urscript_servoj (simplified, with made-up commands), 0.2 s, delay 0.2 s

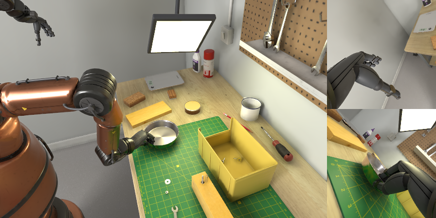R joints 84 58 9 119 -40 -73 -21, 274 -530 916, 43 -29 -86, 71 -48 52, 0, tips 15 32 104, 17 45 106, 4 43 105, -10 45 101. L joints -47 29 -4 97 -51 49 70, 460 -93 1307, 0 0 -100, -100 0 0, 81, tips 13 10 103, 18 -89 104, 3 -89 105, -11 -90 102. Torso joints 291. Camera -374 -773 1618, 77 19 -61, 17 -98 -9
right: servoj([1.4668, 1.0149, 0.1508, 2.0785, -0.6974, -1.2774, -0.3623])
right: rq_move(255)
right: set_thumb([0.015, 0.032, 0.104])
right: set_index([0.017, 0.045, 0.106])
right: set_middle([0.004, 0.043, 0.105])
right: set_ring([-0.010, 0.045, 0.101])
left: servoj([-0.8162, 0.5137, -0.0647, 1.6929, -0.8944, 0.8558, 1.2290])
left: rq_move(0)
left: set_thumb([0.013, 0.010, 0.103])
left: set_index([0.018, -0.089, 0.104])
left: set_middle([0.003, -0.089, 0.105])
left: set_ring([-0.011, -0.090, 0.102])
set_torso([0.291])

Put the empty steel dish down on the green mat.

right: servoj([1.4751, 0.9810, 0.1486, 2.1169, -0.7006, -1.2801, -0.3574])
right: rq_move(109)
right: set_thumb([0.013, 0.010, 0.105])
right: set_index([0.017, 0.069, 0.106])
right: set_middle([0.004, 0.070, 0.105])
right: set_ring([-0.011, 0.072, 0.102])
left: servoj([-0.8158, 0.5128, -0.0648, 1.6935, -0.8942, 0.8556, 1.2285])
